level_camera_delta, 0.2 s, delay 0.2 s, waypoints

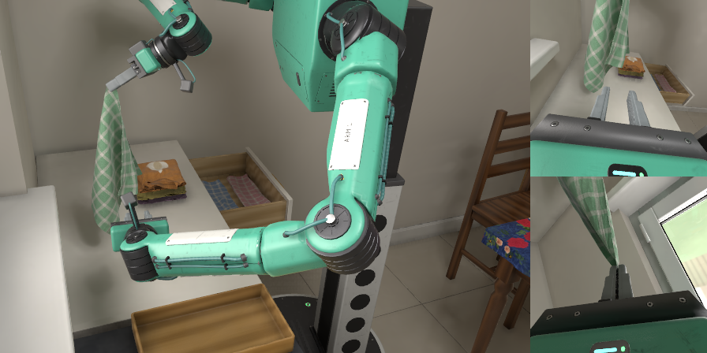R -311 397 1090, -82 57 -9, -5 -22 -97, 2. L -238 642 934, -27 24 93, 96 -2 28, 29. Base. Camera 1633, 3 49 87, 100 -7 0

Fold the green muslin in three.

R500500500500493500499 L499500502500500499500 B500500501
